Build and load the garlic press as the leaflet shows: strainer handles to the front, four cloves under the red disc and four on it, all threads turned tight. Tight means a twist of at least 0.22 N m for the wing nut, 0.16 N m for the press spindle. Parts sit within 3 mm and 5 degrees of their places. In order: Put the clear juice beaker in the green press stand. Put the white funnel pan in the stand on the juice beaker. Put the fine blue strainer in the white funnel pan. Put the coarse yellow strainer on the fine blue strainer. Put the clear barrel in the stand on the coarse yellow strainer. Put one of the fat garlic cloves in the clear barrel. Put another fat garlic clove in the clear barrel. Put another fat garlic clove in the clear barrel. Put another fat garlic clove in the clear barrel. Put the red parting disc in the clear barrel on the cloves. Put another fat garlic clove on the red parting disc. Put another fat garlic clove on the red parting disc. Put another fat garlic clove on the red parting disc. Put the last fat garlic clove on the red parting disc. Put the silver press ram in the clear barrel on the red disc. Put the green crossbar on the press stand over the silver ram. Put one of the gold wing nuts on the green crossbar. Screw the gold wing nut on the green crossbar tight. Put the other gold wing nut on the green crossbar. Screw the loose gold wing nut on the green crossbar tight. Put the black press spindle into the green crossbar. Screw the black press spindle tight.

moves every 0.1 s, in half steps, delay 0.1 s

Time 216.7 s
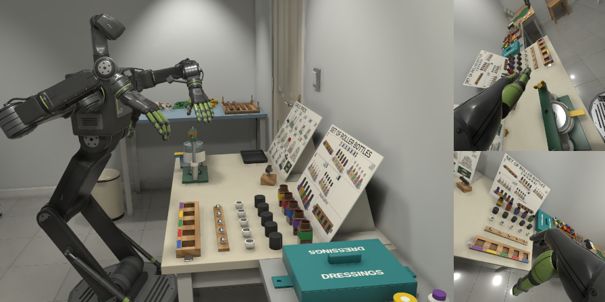C516 R445572546500600501598500482096t515488623i521606624m504606625r487607622l472604602e355556535 L470588670500600500468500595029t559398574i526359600m505349605r483362604l462383591e456544769

Lt490513515i503516514m500591507r504567515l504533514
Lt482519517i502521516m501600461r507599482l513572500
Lt476517511i501521513m501566442r506581448l516575468
Lt478508505i500515508r503534442l507545452
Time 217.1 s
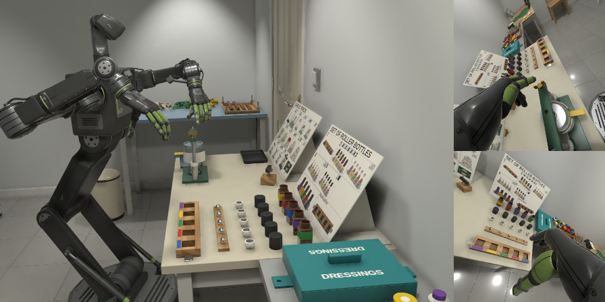C516 R445572546500600501598500482096t515488623i521606624m504606625r487607622l472604602e355556535 L470588670500600500468500595000t549415594i529378616m505455597r488448605l473437600e456544769

Li500507503l505512467
Li500503501m500500493r500499490l503499487
L498500502t502508498m500499495l501499496
L490512486t501503499e510496487
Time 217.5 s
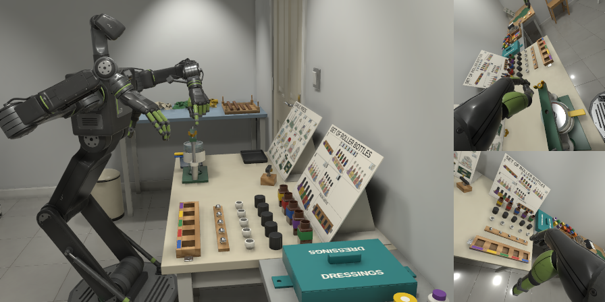C516 R445572546500600501598500482096t515488623i521606624m504606625r487607622l472604602e355556535 L470588670500600500468500595000t533419595i529389621m505461566r490462559l478464557e456544769

L479526468t500502500
L476532472
L482536487
L484524498
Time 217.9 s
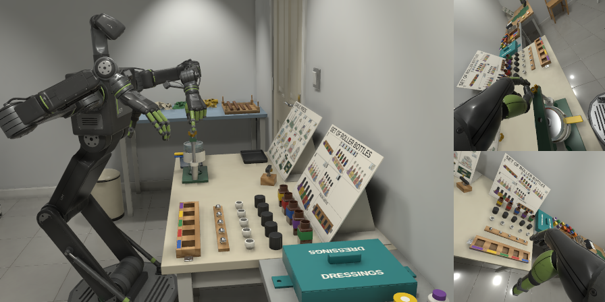C516 R445572546500600501598500482096t515488623i521606624m504606625r487607622l472604602e355556535 L467594665500600500468500595000t533421594i529390621m505460564r490463559l478463555e459544765

L479512503
L476504509
L478500511
L483498516
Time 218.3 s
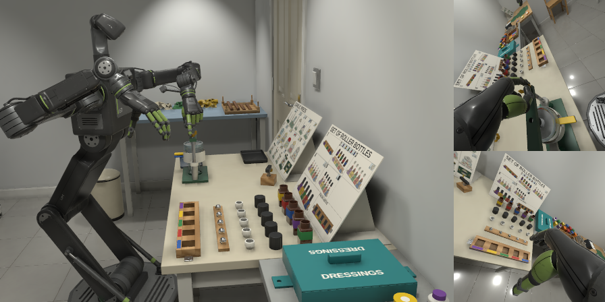C516 R445572546500600500598500482096t515488623i521606624m504606625r487607622l472604602e355556535 L463596665500600500468500595000t533422595i529388621m505460564r490463559l478463555e459546765

L485498520i500503501
L490498525
L498500526i500505502
L506500525
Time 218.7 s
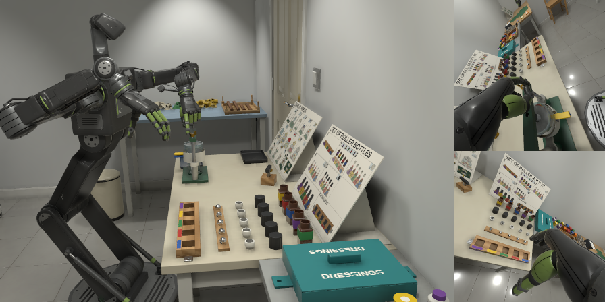C516 R445572546500600501598500482096t515488623i521606624m504606625r487607622l472604602e355556535 L461596669500600500468500595000t533422595i529388620m505460564r490463559l478463555e457546768

L513500522i499505502
L520498517
L523498512i497503501
L524500504i497501500
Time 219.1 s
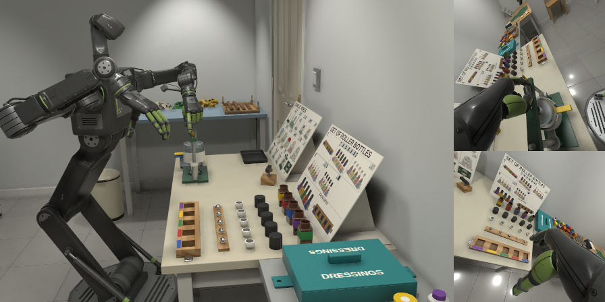C516 R445572546500600500598500482096t515488623i521606624m504606625r487607622l472604602e355556535 L464597672500600500469500595000t533422595i530392622m505460564r490463559l478463555e454547772

L525500498
L521498493i497498499
L518498489e512494486
L511500483i498496499e515492480
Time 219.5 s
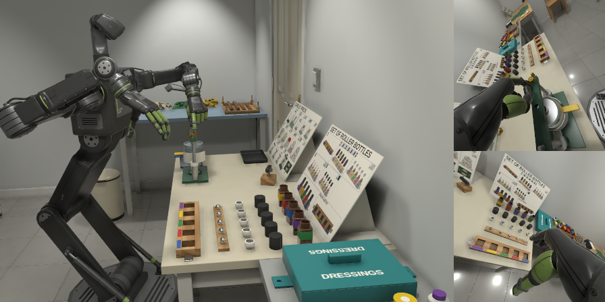C516 R445572546500600500598500482096t515488623i521606624m504606625r487607622l472604602e355556535 L469597671500600500469500595000t533422595i528395622m505460564r490463559l478463555e454547771

L503500480i499495499
L497498479i500495499
L491498480i501495498
L485498481
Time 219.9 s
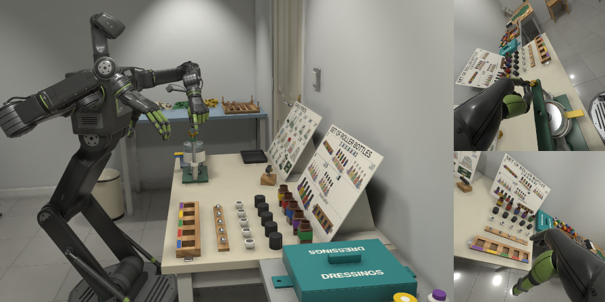C516 R445572546500600500598500482096t515488623i521606624m504606625r487607622l472604602e354555535 L469597667500600500468500595000t533422595i526394623m505460564r490463559l478463555e458546767

L478498485i502495498
L475498492i503494498
L470498497
L469496503i504497499
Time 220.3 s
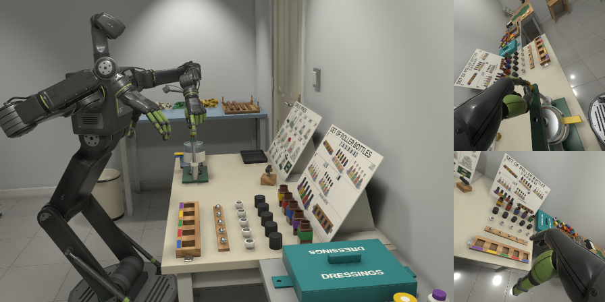C516 R445572546500600500598500482096t515488623i521606624m504606625r487607622l472604602e354555535 L466597665500600500467500595000t533422595i526388621m505460564r490463559l478463555e460546765

L472498510
L477498517i504502501
L483500522i504504501
L490500525i503506502
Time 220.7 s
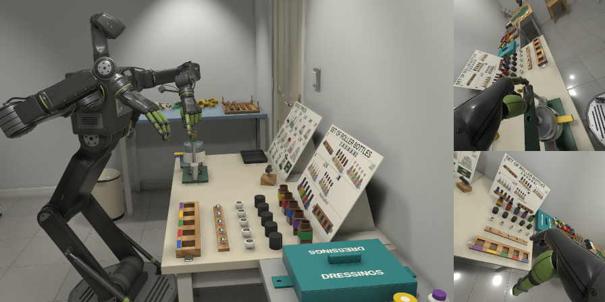C516 R445572546500600501598500482096t515488623i521606624m504606625r487607622l472604602e354555535 L462597666500600500468501595000t533422595i529384619m505460564r490463559l478463555e459546766

L498500526i502506502
L506500525i500505502
L513500522i499505502
L518500517i498505502
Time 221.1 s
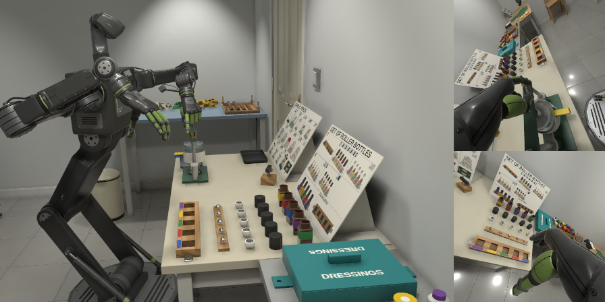C516 R445572546500600501598500482096t515488623i521606624m504606625r487607622l472604602e354555535 L462597671500600500468500595000t533422595i533387620m505460564r490463559l478463555e455547771

L523500512i498505502
L523498506i497505502
L522498499
L521500493
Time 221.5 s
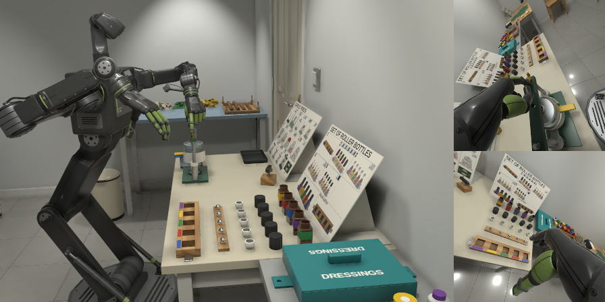C516 R445572546500600500598500482096t515488623i521606624m504606625r487607622l472604602e354555535 L466597672500600500469500595000t533422595i532393622m505460564r490463559l478463555e454547772

L518500489i497500500e513494482
L511498483i497498500e513490482
L505498481i496497499
L497498479i497496499
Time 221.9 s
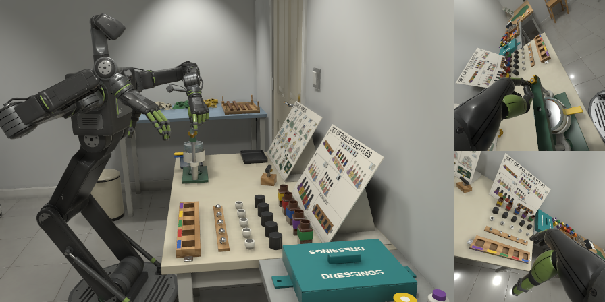C516 R445573546500600500598500482096t515488623i521606624m504606625r487607622l472604602e355556535 L470597669500600500469500595000t533422595i529396623m505460564r490463559l478463555e456546769

L491496478i498495499
L485498481i499494498
L478498486i501490497
L481498493i502490496
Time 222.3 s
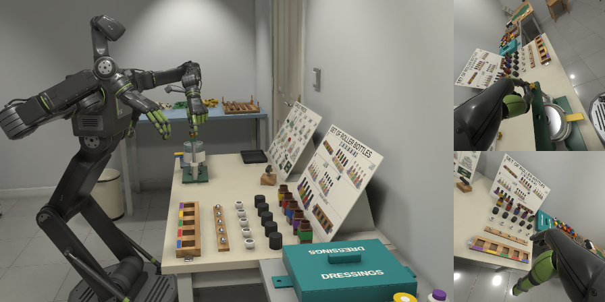C516 R445572546500600500598500482096t515488623i521606624m504606625r487607622l472604602e355556535 L468597666500600500468500595000t533422595i524395623m505460564r490463559l478463555e459546766

L486498496
L490498498i503495498
Li504497499
hold
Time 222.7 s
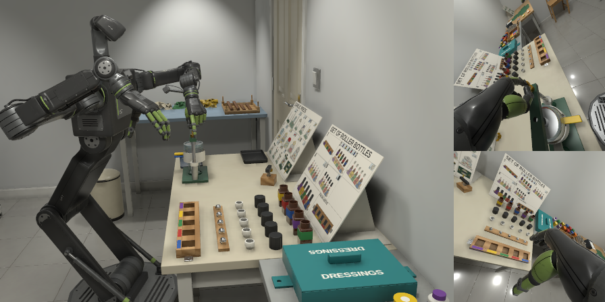C516 R445572546500600500598500482096t515488623i521606624m504606625r487607622l472604602e355557535 L467597665500600500467500595000t533422595i525387620m505460564r490463559l478463555e459546765

Li504499499
Li505499499
L490498500i505500500
L480498501i506501500
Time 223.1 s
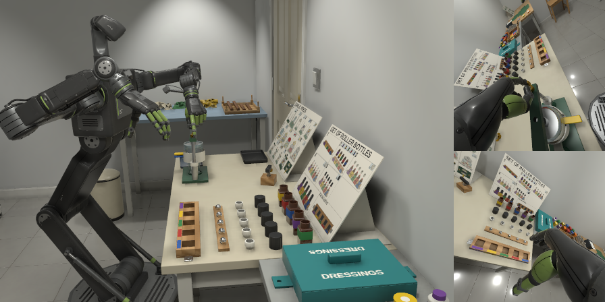C516 R445572546500600500598500482096t515488623i521606624m504606625r487607622l472604602e355557535 L467597665500600500467500595000t533422595i527387620m505460564r490463559l478463555e459546765

L473498502i505502501
L472498508i504503501
L476498514i502504501
L481500521
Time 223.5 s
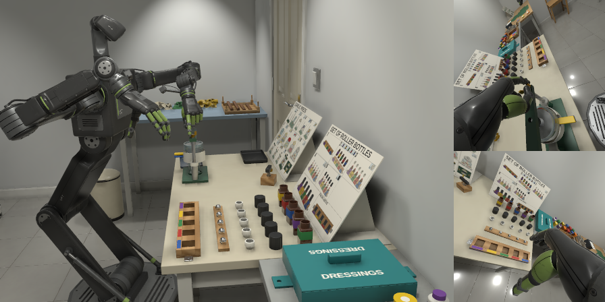C516 R445572546500600501598500482096t515488623i521606624m504606625r487607622l472604602e355557535 L463597665500600500468500595000t533422595i531386620m505460564r490463559l478463555e459546765

L490500525i500505502
L498500524
L505500523
L511500522i499505502
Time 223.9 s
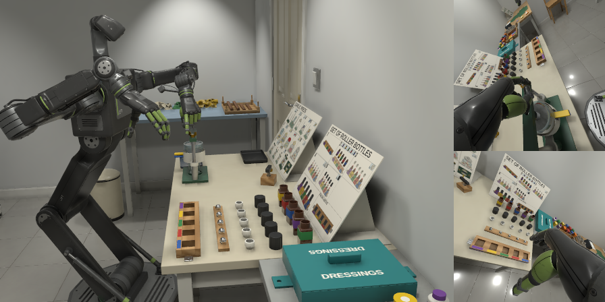C516 R445572546500600500598500482096t515488623i521606624m504606625r487607622l472604602e355556535 L461597669500600500468500595000t533422595i533389621m505460564r490463559l478463555e456546769

L517498519
L523498512i496501501
L525498506i495500500
L526500500i494498500
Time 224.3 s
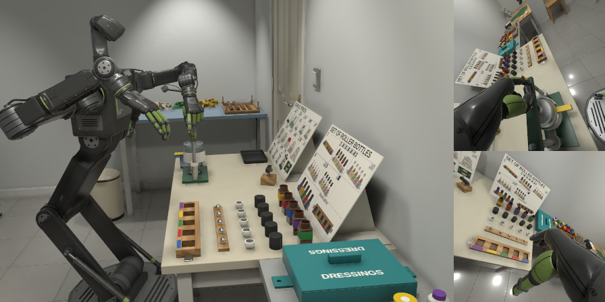C516 R444572546500600500598500482096t515488623i521606624m504606625r487607622l472604602e355556535 L464597672500600500469500595000t533422595i533395623m505460564r490463559l478463555e454547772

L525500494i496498499
L520500487i496496499
L515498484
L507498481i497495498
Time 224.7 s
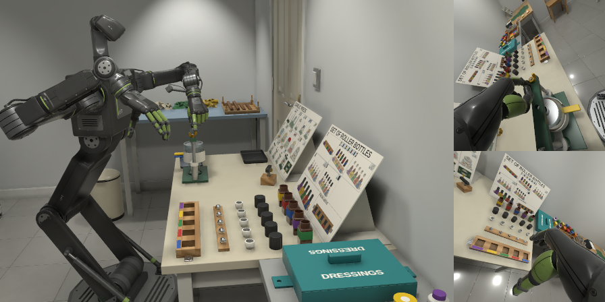C516 R445572546500600500598500482096t515488623i521606624m504606625r487607622l472604602e355557535 L469597671500600500469500595000t533422595i528394623m505460564r490463559l478463555e455547771

L499498480
L493498481i499494498
L487498482i501494498e511488481
L480498485i501493498e508488485
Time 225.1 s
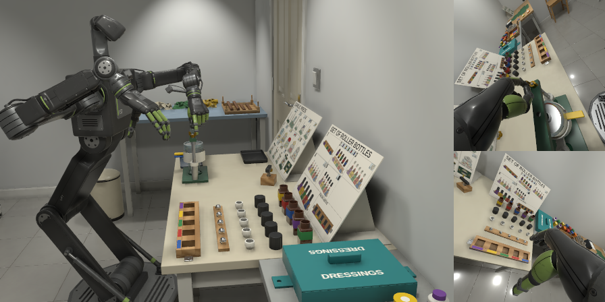C516 R445572546500600500598500482096t515488623i521606624m504606625r487607622l472604602e355557535 L469597667500600500468500595000t533422595i525393622m505460564r490463559l478463555e458547767

L475498490i502493497e506494489
L472496496e505502497
L471498502i505496498e500500498
L472498508i505499500e495498503
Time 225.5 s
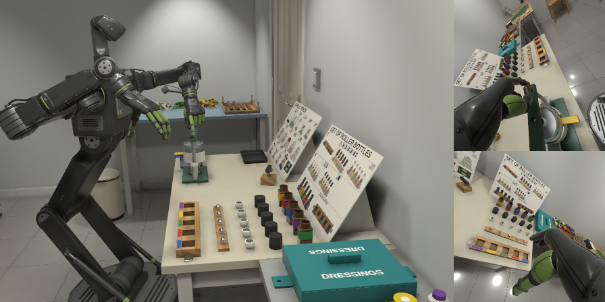C516 R445572546500600500598500482096t515488623i521606624m504606625r487607622l472604602e355557535 L465597664500600500467500595000t533422595i525386619m505460564r490463559l478463555e459546765

L475500516i504500500
L483496520i504502501
L490500525i504504502
L496500526i503506503
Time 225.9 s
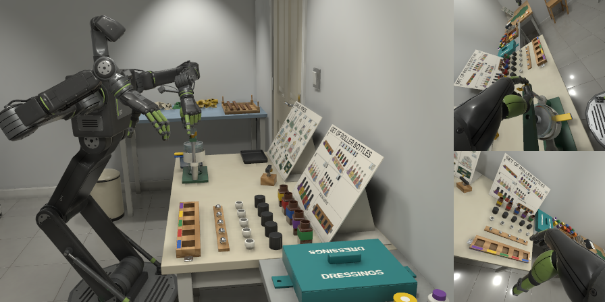C516 R445572546500600501598500482096t515488623i521606624m504606625r487607622l472604602e355557535 L461597667501600500468500595000t533422595i529382618m505460564r490463559l478463555e458546767

L504500525
L511500522
L517500519i498507503
L520500513i498507503
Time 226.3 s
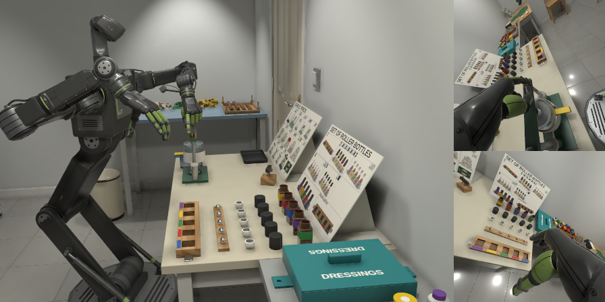C516 R445572546500600501598500482096t515488623i521606624m504606625r487607622l472604602e355557535 L463597671500600500469500595000t533422595i533385619m505460564r490463559l478463555e454547771

L523500508i497507502
L524500500i497506502
L521500493i497505501
L518500489
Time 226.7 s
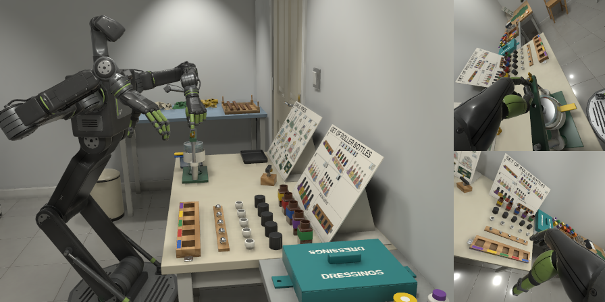C516 R445572546500600500598500482096t515488623i521606624m504606625r487607622l472604602e355557535 L467598672500600500469500595000t533422595i532394622m505460564r490463559l478463555e454547772

L514498486i497500500
L507498481i497499499
L499498480i496497499
L493500481i497495499
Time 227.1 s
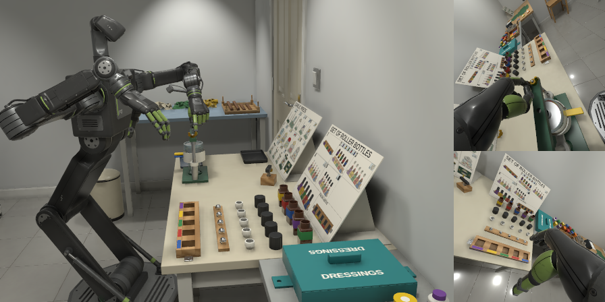C516 R445572546500600500598500482096t515488623i521606624m504606625r487607622l472604602e355557535 L469598668500600500469500595000t533422595i528399623m505460564r490463559l478463555e457547769

L487500482i498493498
L480498485i500492498
L477492488i501492498
L481478493i502493498
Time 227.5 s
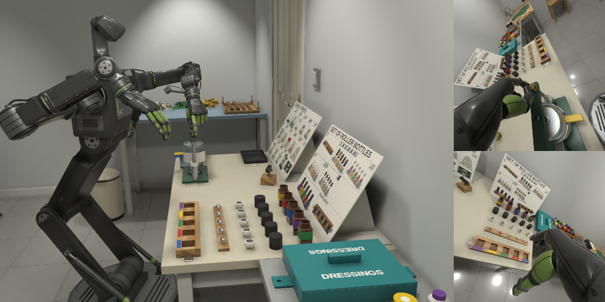C516 R445572546500600500598500482096t515488623i521606624m504606625r487607622l472604602e355557535 L468598665500600500467500595000t533422595i523394622m505460564r490463559l478463555e459547765

L486464498i503494498
L492456501i504494498e496470499
L494460501i505496499e498476500
L498478502i504502501e500492500
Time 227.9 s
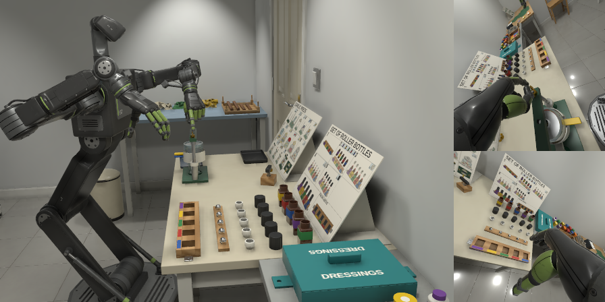C516 R445572546500600501598500482096t515488623i521606624m504606625r487607622l472604602e355557535 L466591664500600500468500595000t533422595i526386620m505460564r490463559l478463555e459543765

Li502504502e500498500
Li500504501
hold
Li500501500
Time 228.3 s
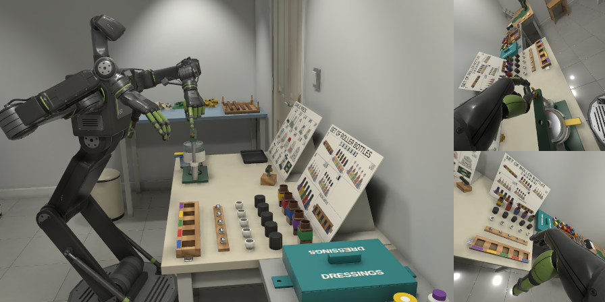C516 R445572546500600501598500482096t515488623i521606624m504606625r487607622l472604602e355556535 L466589664500600500468500595000t533422595i529390621m505460564r490463559l478463555e459542764

hold
L497498504
hold
L499498504
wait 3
Lt500506506i498500500
Lt497527524i494501502m500499503r500499501
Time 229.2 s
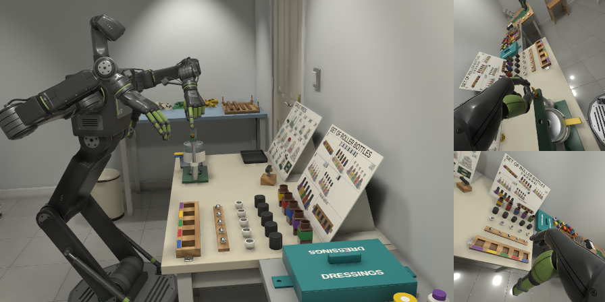C516 R445572546500600501598500482096t515488623i521606624m504606625r487607622l472604602e355556535 L466589664500600500468500595000t533422595i529390621m505460564r490463559l478463555e459542765

Lt491556531i491503502m501498506l501499501
Lt485577522i491505502m501499507r500498505
Lt486561507i492505501m501499506r500499504l501499504
L497498504t490538497m500498505
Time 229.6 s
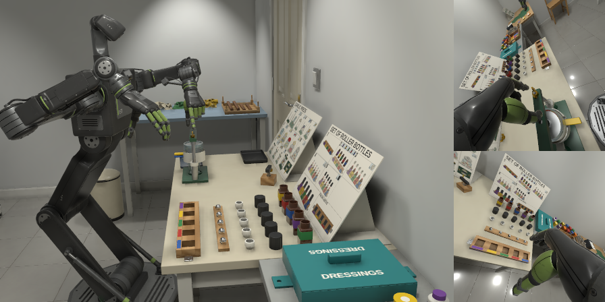C516 R445572546500600501598500482096t515488623i521606624m504606625r487607622l472604602e355556535 L466589664500600500468500595043t522486628i519397625m506459570r490461562l479462556e459542765

Lt495517496r500500502
hold
Lr500499501l500499501
Lr500499501
Lr500499501
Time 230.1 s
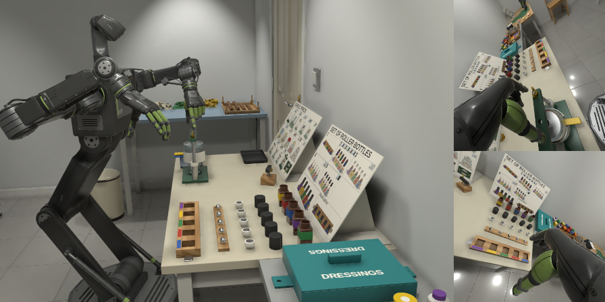C516 R445572546500600501598500482096t515488623i521606624m504606625r487607622l472604602e355556535 L466589665500600500468500595069t515512623i515399625m506457574r490461565l478461560e459542765

hold
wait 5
L500498490500478500500t500488501i500506500
L500500474502454502500t500483501i500511500
L502500460504432501500t500485501e543494428
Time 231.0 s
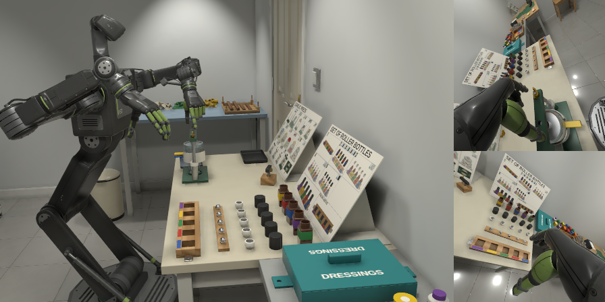C516 R445572546500600500598500482096t515488623i521606624m504606625r487607622l472604602e355556535 L466589663500600500458500591061t515506624i515402626m506457574r490460566l478461560e460541763

L503498454502422500500t500487500i500510499
L502498458500430500500t500486500i500512500
L502496472500450498500t500487500i500513500
L500498490500474498500t500489500i500513500
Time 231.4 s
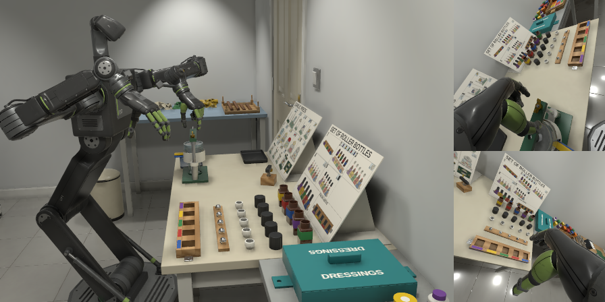C516 R445572546500600501598500482096t515488623i521606624m504606625r487607622l472604602e355557535 L467589653499600500419500558035t515487624i515418625m506457574r490460566l478461560e468539745

L498498500t500491500i500512500
L497498504500498500500t500492500i500512500
Lt500491500i500509500
Lt500492500i500505500
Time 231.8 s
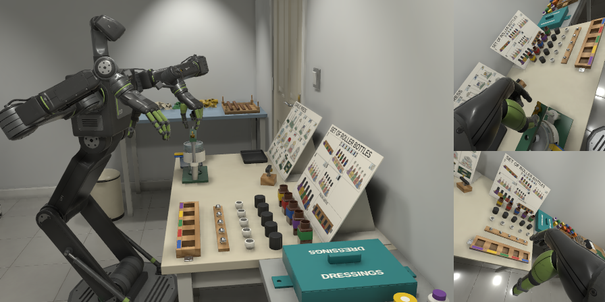C516 R445572546500600500598500482096t515488623i521606624m504606625r487607622l472604602e355556535 L467589653500600500415500552016t515476624i515433625m506457574r490460566l478461560e470537740

Lt500497500i500503500
hold
Lt500495498i500507498m500500499r500500499l501500499
L499504504500504500500t500497499i500503499r500499500
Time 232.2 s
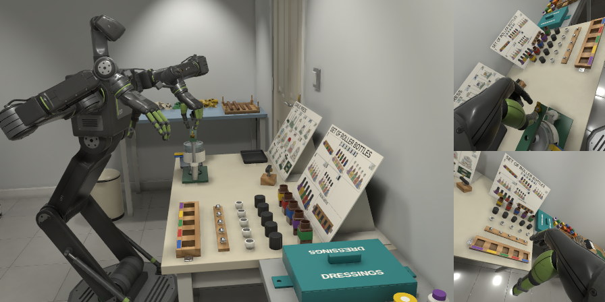C516 R445572546500600501598500482096t515488623i521606624m504606625r487607622l472604602e355556535 L467589652500600500415500552010t515471624i516437625m506457574r490460566l478461560e470537740

L502516502500510500500t501492498i501507498m500500498r500500498l500500498
L502524500500510500500t501490497i501509497m500500497r500500497l500500497
L500524500t501490497m500500497r500500497
L498520502t499506502i499492502m500500502r500500502l500500502
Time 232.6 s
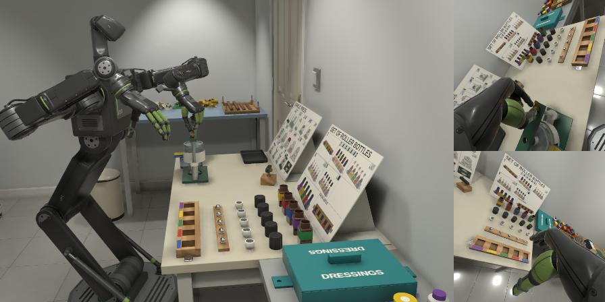C516 R445572546500600500598500482096t515488623i521606624m504606625r487607622l472604602e355556535 L468593652500600500418500557000t516461622i517447622m506457572r490460563l479461557e470540741

L498514502m500500502r500500502l500500502
L498512502500522500500t499509503i498487504m500500502r500500502
L498508502500560502500t499505501i498489503m500500501r500500501l500500501
L498508502498584502500t500502501i498488504e480514562
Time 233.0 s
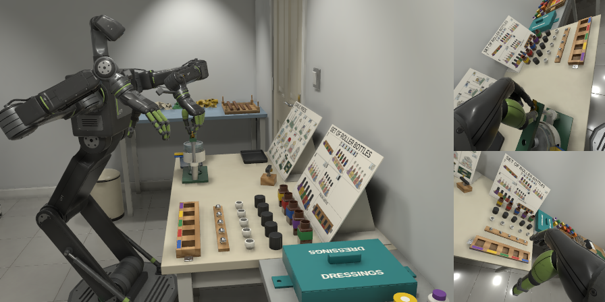C516 R445572546500600500598500482096t515488623i521606624m504606625r487607622l472604602e355556535 L468595652501600500425500566004t515469624i516444623m506457573r490460565l478461559e470542742

L500508502496584499500i498487503r500500501e481498546
L500506500498580500500t500499500i498486503
L502496500498578500500i500497500
L502496500496578499500i501504499
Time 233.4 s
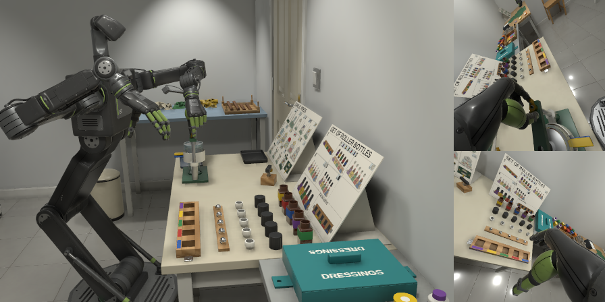C516 R445572546500600501598500482096t515488623i521606624m504606625r487607622l472604602e355556535 L467596652500600501478499598013t516471625i514431627m506457574r490460566l478461560e466543752

L502498500496582499500i500506499e512562486
Re500502500 L502498502496590499500t498497499i500505499
L500498502498596500500t498496499
L498498500498598500500t497497499i500503500
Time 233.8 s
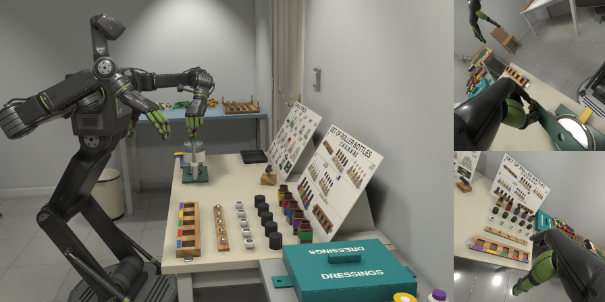C516 R445573546500600500598500482096t515488623i521606624m504606625r487607622l472604602e355556535 L468596652500600500540500592009t517470625i515435626m507457574r490460566l478461560e468553749

L496496499498600500500
L496498501498600500500
L496498501498588500500i500502499e514490419
L496498501500564500500t498497499i501503499
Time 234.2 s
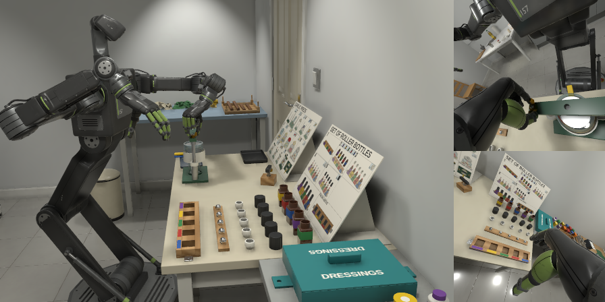C516 R445572546500600501598500482096t515488623i521606624m504606625r487607622l472604602e355557535 L468596652500600500591500542009t515470624i515436626m507457574r490460566l478461560e473558733

L498496502500548500500
L497496504500544500500
L495498503500544500500t497496499
L496498501500542500500e500488460
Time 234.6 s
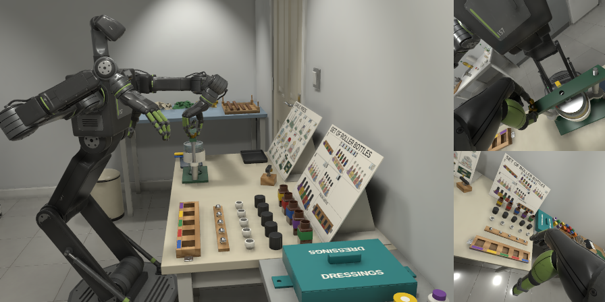C516 R445572546500600501598500482096t515488623i521606624m504606625r487607622l472604602e355557535 L468596652500600500600500506009t516470624i515436626m506457574r490460566l478461560e474556723

L497496504500536500500e501474468
L497496504500526500500
Re502502498 L497498504500518500500e498484484
L497496504500514498500t495495499
